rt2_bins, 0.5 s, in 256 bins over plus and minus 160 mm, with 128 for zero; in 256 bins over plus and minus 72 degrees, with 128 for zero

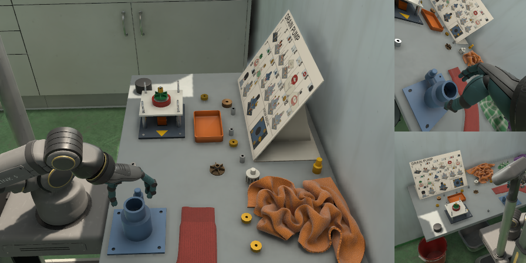R 275 -136 124, 0 0 -100, 94 35 0, 63, tips 13 1 104, 18 77 105, 4 77 105. Base. Camera 410 -754 809, 1 77 -63, 100 -3 -1

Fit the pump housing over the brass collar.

0 131 131 107 128 128 128 70 128 131 128 128 124 128 128 125 128 128 128 128
